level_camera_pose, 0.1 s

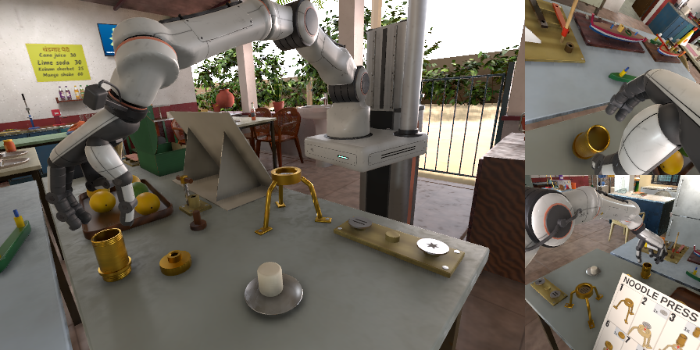R -309 194 443, -1 100 0, -99 -1 13, 72, tips 21 19 176, 34 113 178, 9 113 178, -14 57 93, -30 55 84. Base. Camera 1115, -3 30 95, 100 9 0
R423548361499600500401499513072t500500500i500500500m500500500r500500500l500500500 B500500500

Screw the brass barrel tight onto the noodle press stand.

R423550360499600499401499512073r500501499
